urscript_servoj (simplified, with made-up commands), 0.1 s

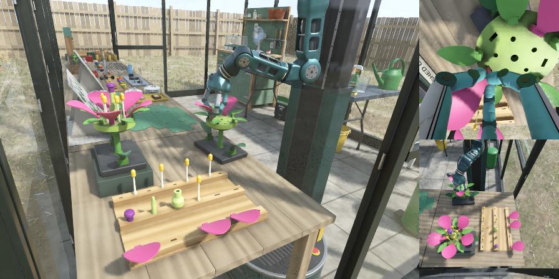R joints 23 -14 121 -23 -67 -140, 345 -147 182, 14 -2 -99, -51 85 -9, 5, tips 0 -14 151, 4 2 146, -13 7 151. Torso joints 826. Base. Camera 922 647 509, -53 -74 -41, -83 56 4
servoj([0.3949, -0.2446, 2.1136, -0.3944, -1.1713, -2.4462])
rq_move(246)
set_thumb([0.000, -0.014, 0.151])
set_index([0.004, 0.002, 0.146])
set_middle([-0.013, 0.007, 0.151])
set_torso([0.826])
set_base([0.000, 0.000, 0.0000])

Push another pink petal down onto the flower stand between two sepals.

servoj([0.3950, -0.2478, 2.0926, -0.3986, -1.1482, -2.4359])
rq_move(255)
set_thumb([0.000, -0.002, 0.145])
set_index([-0.001, -0.001, 0.143])
set_middle([0.000, -0.003, 0.143])
